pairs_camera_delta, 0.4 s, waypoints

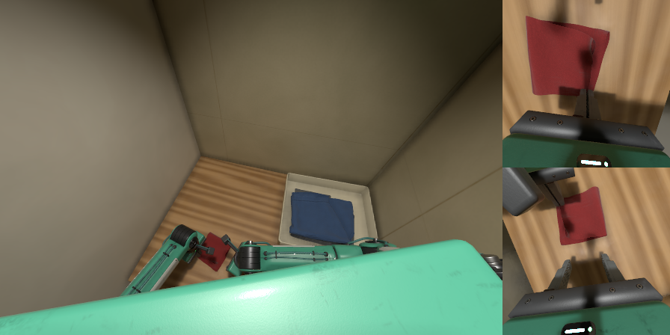R -70 374 766, -32 43 84, 49 -69 54, 60. L -232 377 830, 3 63 78, -49 69 -54, 2. Base. Head -9 52. Camera 906, 0 -62 -79

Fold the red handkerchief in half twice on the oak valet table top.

R: position x=+0 y=+0 z=+0 | L: position x=+0 y=+4 z=+3 grip=+3 | base forward=+0 left=+0 turn_left=+0.0 | head pan=+0.1 tilt=+0.2
